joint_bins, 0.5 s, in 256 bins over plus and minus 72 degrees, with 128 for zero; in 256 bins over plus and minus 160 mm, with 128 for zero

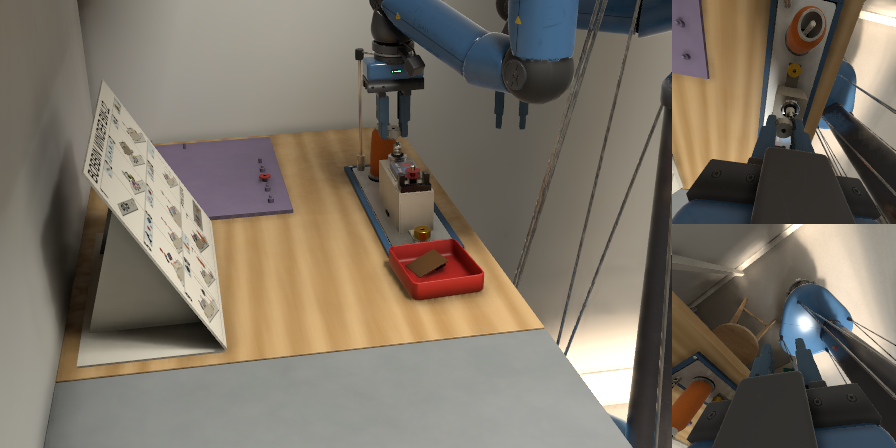R joints -10 -28 121 0 -93 80, 258 -186 911, 0 0 -100, -94 -34 0, 33. L joints -23 -7 114 0 -106 -27, 364 94 963, 0 -1 -100, -77 -64 0, 24. Torso joints 831. Base. Camera -351 1471 1480, 47 -78 -41, -86 -51 -3

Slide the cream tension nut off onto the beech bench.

128 128 128 128 128 128 89 156 126 121 128 137 101 0 128 128 128 128
